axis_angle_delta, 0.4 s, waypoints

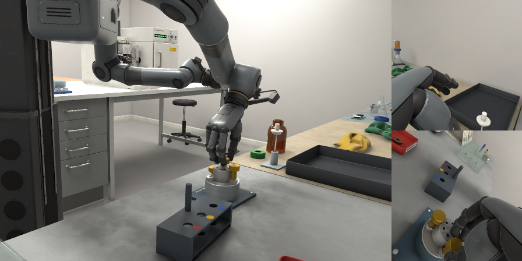R 453 -164 94, 0 0 -100, -66 -75 0, 26, tips 17 25 123, 25 68 125, 6 68 124, -13 41 67. L 542 152 216, 43 -64 -64, -90 -29 -32, 96, tips 17 13 122, 29 -106 123, 6 -107 125, -18 -107 121. Base. Camera 341 -972 337, 4 98 -21, 100 -3 4

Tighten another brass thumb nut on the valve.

right position: 0.1 0.1 0.1; rotation: 0.00 0.00 1.00 6.5; thumb: 0.0 0.0 0.0; index: 0.0 0.0 0.0; middle: 0.0 0.0 0.0; ring: 0.0 0.0 -0.1
left position: 0.0 0.0 0.0
base: 0.0 0.0 0.0
